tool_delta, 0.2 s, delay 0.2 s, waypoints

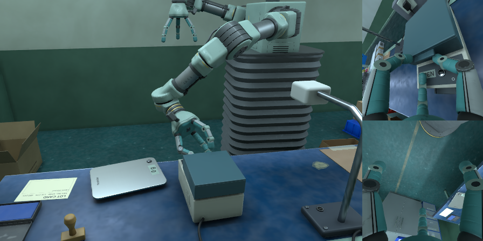R -11 114 1286, 0 100 0, 7 0 -100, 142, tips 0 -82 147, 71 41 147, -71 41 147. L 67 383 691, 52 48 -71, -85 29 -43, 44, tips 0 31 147, 26 -15 146, -26 -15 147. Camera 497, 0 38 93, 100 1 0

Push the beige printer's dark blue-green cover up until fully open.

R500500500500500500500 L516494497500503475501t500501500i500501500m500500500
